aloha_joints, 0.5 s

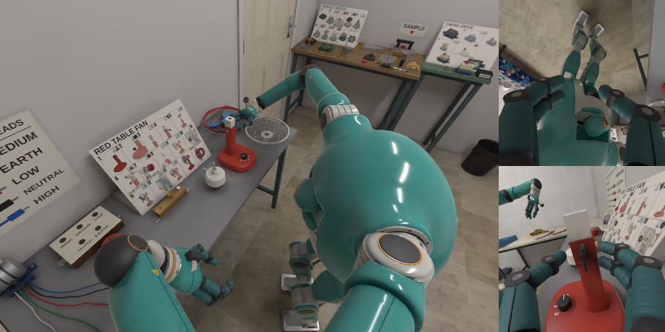R joints 19 95 -45 75 28 84 147, 412 -458 171, 48 88 1, 86 -47 -18, 43, tips 0 -30 145, 12 32 146, -12 30 147. L joints 108 78 -78 101 -45 99 -9, 384 220 258, -50 -24 -83, 51 -86 -6, 46, tips 0 32 145, 12 -31 147, -12 -31 147. Torso joints 432. Base. Camera 318 407 796, 2 -70 -71, -100 -5 2
[1.881, 1.362, -1.370, 1.758, -0.782, 1.726, -0.164, 0.36, 0.000, 0.032, 0.145, 0.012, -0.031, 0.147, -0.012, -0.031, 0.147, 0.323, 1.667, -0.786, 1.311, 0.481, 1.464, 2.561, 0.34, 0.000, -0.030, 0.145, 0.012, 0.032, 0.146, -0.012, 0.030, 0.147, 0.432, 0.000, 0.000, 0.000]

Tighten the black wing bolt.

[1.881, 1.362, -1.370, 1.758, -0.782, 1.725, -0.164, 0.37, 0.000, 0.033, 0.145, 0.012, -0.031, 0.147, -0.012, -0.032, 0.147, 0.213, 1.608, -0.598, 1.292, 0.401, 1.444, 1.536, 0.34, 0.000, -0.030, 0.145, 0.012, 0.030, 0.147, -0.012, 0.029, 0.146, 0.432, 0.000, 0.000, 0.000]
